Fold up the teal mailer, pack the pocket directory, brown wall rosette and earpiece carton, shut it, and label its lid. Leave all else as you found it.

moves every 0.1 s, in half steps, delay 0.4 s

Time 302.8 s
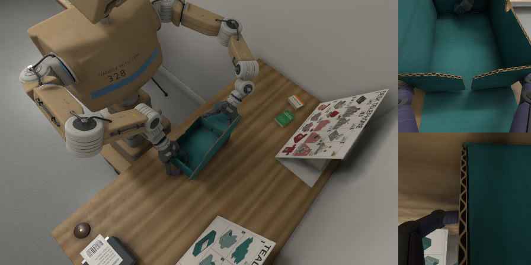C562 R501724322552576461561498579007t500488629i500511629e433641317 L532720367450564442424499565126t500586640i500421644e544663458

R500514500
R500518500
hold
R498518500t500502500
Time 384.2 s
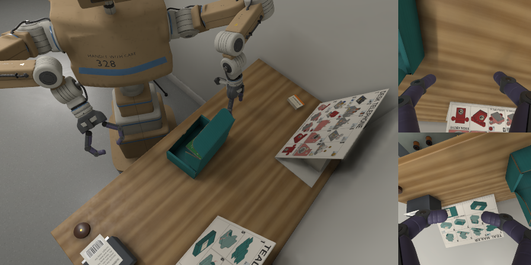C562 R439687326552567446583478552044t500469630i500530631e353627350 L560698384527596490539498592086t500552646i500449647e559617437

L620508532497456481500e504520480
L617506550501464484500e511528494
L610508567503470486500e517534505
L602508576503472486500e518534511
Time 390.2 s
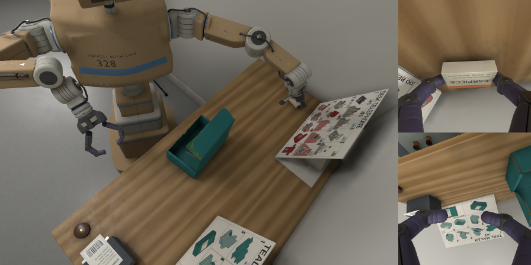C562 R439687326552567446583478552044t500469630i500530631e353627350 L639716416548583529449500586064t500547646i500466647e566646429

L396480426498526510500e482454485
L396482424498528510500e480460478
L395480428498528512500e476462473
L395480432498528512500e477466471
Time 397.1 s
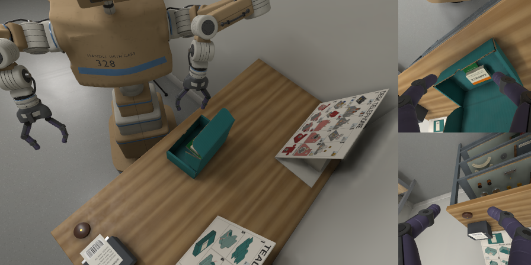C562 R385689332517586453595500533070t500456646i500542647e322615370 L506688375490595470596517523083t500550646i500451647e553610432

hold
hold
hold
B500499502
R500496502 B501498510
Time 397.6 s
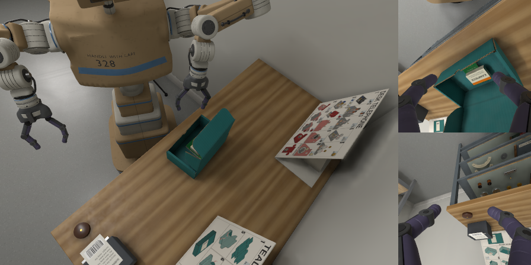C562 R385689332517586452595500533070t500457646i500543647e322615370 L506688376490595471596517523083t500550646i500451647e553611432

B503495522
B505492535
B506489547
B507487558
B509485567
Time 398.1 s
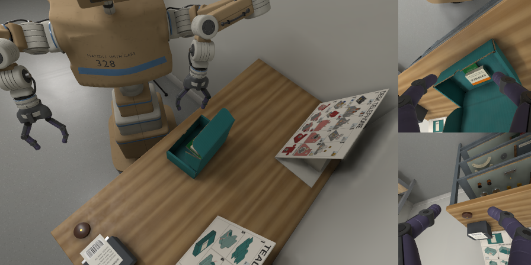C562 R386689331518586453594500535070t500457646i500543647e323615366 L507688377491595470595517525083t500550646i500451647e553611435

B510484572
B511483578
B511483580
B511483578
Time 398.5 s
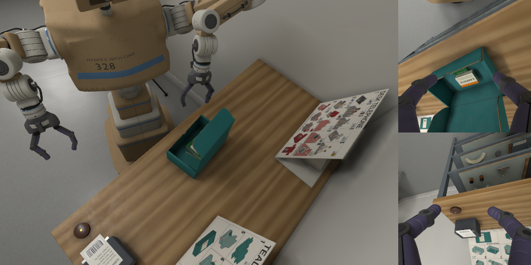C562 R399689322524586456588500548070t500457646i500543647e333615346 L512688385495595469591517539083t500550646i500451647e548611450

B511483577
B510484572
B508486563
B507488556
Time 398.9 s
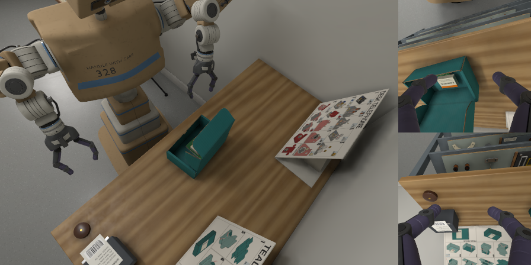C562 R422689312533586462575500566070t500457646i500543647e352615320 L518688399502595469580517558083t500550646i500451647e538611471

B506491544
B504493533
B502495520
hold
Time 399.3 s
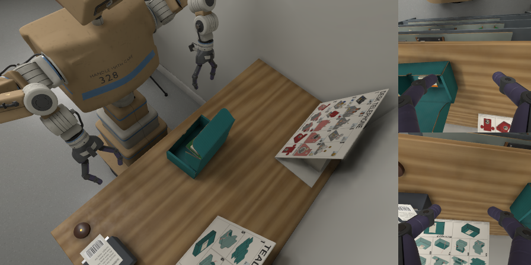C562 R441689307540586469562500579070t500457646i500543647e368615306 L520688410508595470568517571083t500550646i500451647e529611483

R498498502500500500500
hold
hold
hold
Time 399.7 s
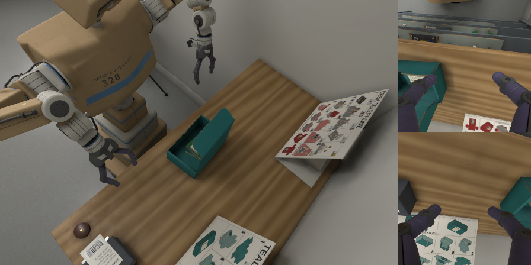C562 R453689307543586473553500585070t500457646i500543647e380615298 L520688418511595471560517578083t500550646i500451647e521611491

hold
R467510470498502498500
R436522437497504495500
R419530420497506495500
R419530420497506495500
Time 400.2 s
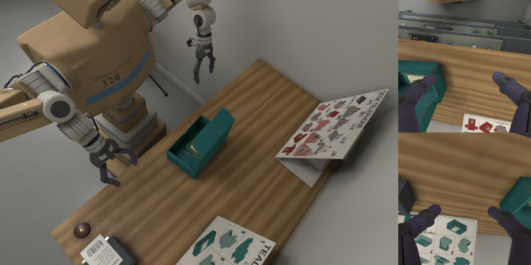C562 R453689307543587473553500585070t500457646i500543647e380615298 L520688418511595471560517578083t500550646i500451647e521611491

R423528423497506495500
R424528425494506497500
R424528425494506497500
R425528423494506497500
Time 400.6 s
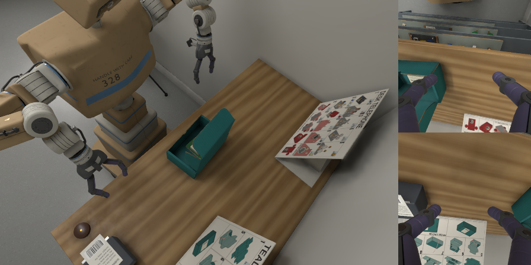C562 R440694294544585471555499583070t500457646i500543647e358633294 L520688417511595471560517578083t500550646i500451647e521611491

R421530422495506495500e438578548
R424528427494506497500e444552549
R449514454496506499500e466518530
Re490502508
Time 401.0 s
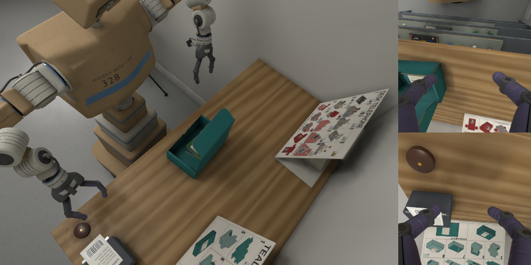C562 R425701278546583468558499581070t500457646i500543647e340655300 L520688417511595471560517578083t500550646i500451647e521611491

R500496500
hold
R500500502
R500520502
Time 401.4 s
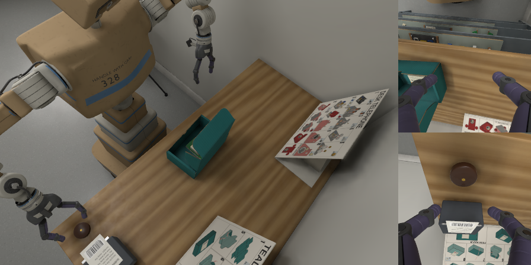C562 R412706265547581465561499579070t500457646i500543647e333662307 L520688417511595471560517578083t500550646i500451647e521611491

R499544504e486498512
R499554504e488502512
R497550504
R499538504
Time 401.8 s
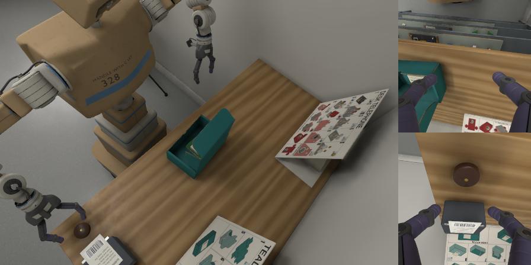C562 R412707265546581464561500579070t500457646i500543647e332663307 L520688417511595471560517578083t500550646i500451647e521610491

R499530504
R499524504
R500520502
R500512502
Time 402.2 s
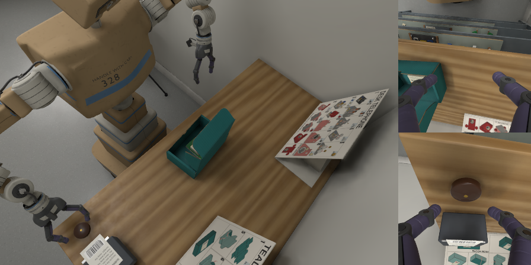C562 R412718265546581464561500579070t500457646i500543647e330664310 L520688417511595471560517578083t500550646i500451647e521610491

hold
hold
hold
hold
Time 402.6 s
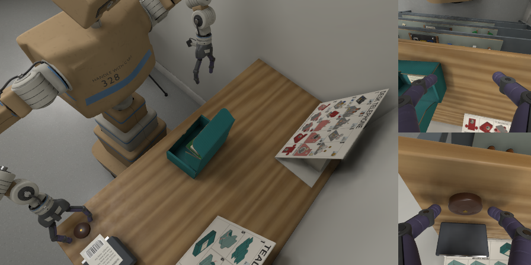C562 R412724265546581464561500579070t500457646i500543647e330664310 L520688417511595471560517578083t500550646i500451647e521611491

hold
R501496504
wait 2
R500496502
hold
Rt500505500i500495500
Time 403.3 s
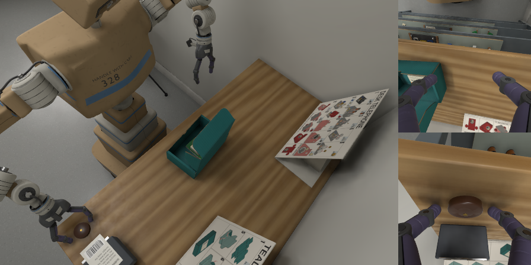C562 R413724265546581464561500579070t500457646i500543647e330664310 L520688417511595471560517578083t500550646i500451647e521610491

hold
Rt500505500i500495500
Rt500505500i500495500
Rt500505500i500495500
Rt500505500i500495500
Rt500505500i500495500
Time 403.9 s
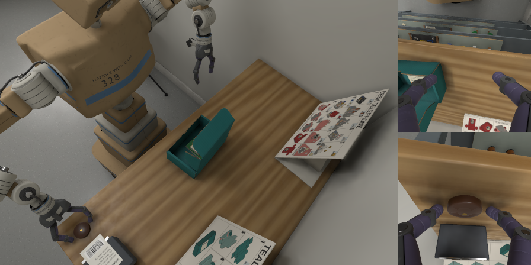C562 R413724265546581464561500579061t500461646i500538647e330664310 L520688417511595471560517578083t500550646i500451647e521610491

Rt500505500i500495500
Rt500505500i500495500
Rt500502499i500496499
Rt500505499i500490498
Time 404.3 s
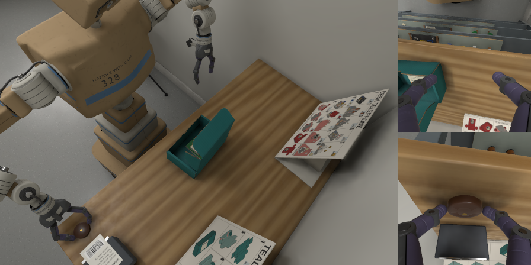C562 R413724265546581464561500579050t500467646i500533647e330664310 L520688417511595471560517578083t500550646i500451647e521610491

Rt500509497i500484496
Rt500510498
Rt500511498i500485497
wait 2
R501460504
R505426507
R524420525500496500500
R549432545500492500500
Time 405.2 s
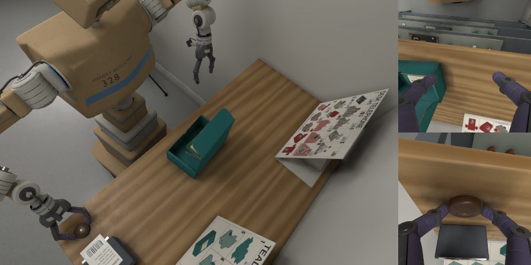C562 R413724265546581464561500579046t500469646i500531646e330664310 L520688417511595471560517578083t500550646i500451647e521610491

R571452566500488500500
R584470576500486500500
R588480583500486500500
R590480584500486500500
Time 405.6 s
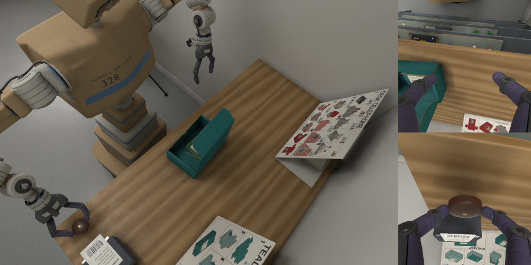C562 R418710270547581465559500581046t500469646i500531647e334659306 L520688417511595471560517578083t500550646i500451647e521611491

R590480584500486498500e610428457
R590480586500486498500e620426467
R586480583500486500500e628430481
R588480585502484500500e633438496
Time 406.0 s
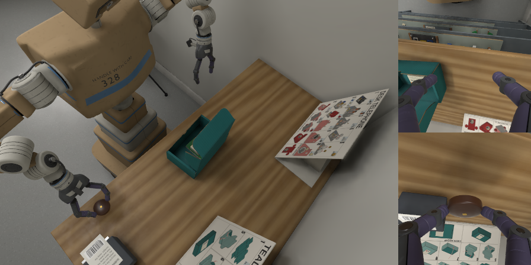C562 R434706284550581469552501585046t500469646i500531647e345651297 L520688417511595471560517578083t500550646i500451647e521610491

R588480583502486500500e630444510
R588480583500486498500e628452523
R588480585500486498500e620462532
R590480586500484498500e612468541
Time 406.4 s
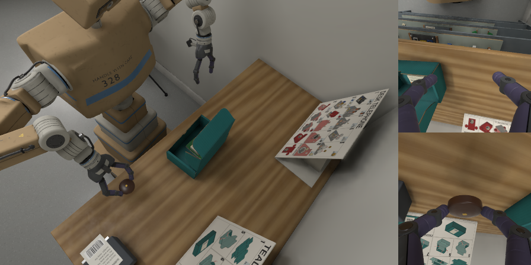C562 R455702304553581475542501591046t500469646i500531647e377632290 L520688417511595471560517578083t500550646i500451647e521610491

R591484582500486500500
R591486578500486500500
R592490576
R587494567
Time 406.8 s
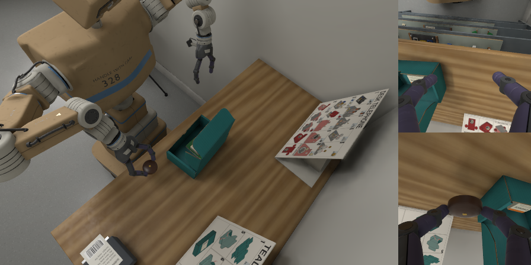C562 R474698321555581481533500594046t500469646i500531647e403623297 L520688418511595471560517578083t500550646i500451647e521610491

R588498565e581504566
R587502559e573508568
R584518550500510498500
R571536535500520498500
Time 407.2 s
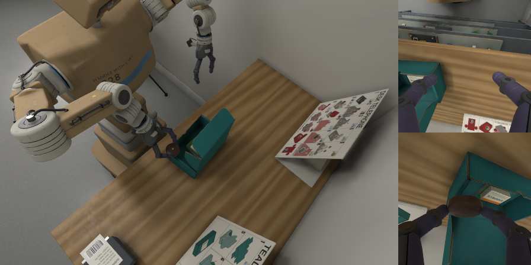C562 R494697337556581484527500596046t500469646i500531647e424621310 L520688418511595471560517578083t500550646i500451647e521610491

R553552520498530498500
R538560505498534498500
R519550497500524498500
R505536495500512498500
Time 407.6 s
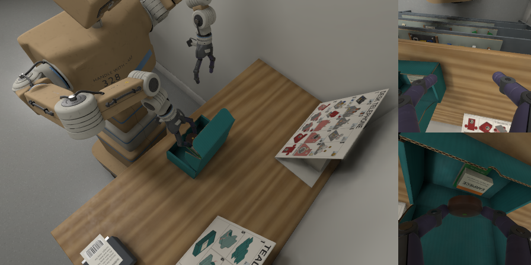C562 R511701348554582480534500594046t500469646i500531647e439625326 L520688418511595471560517578083t500550646i500451647e521610491

R499526496
R496522497
R496514497
hold
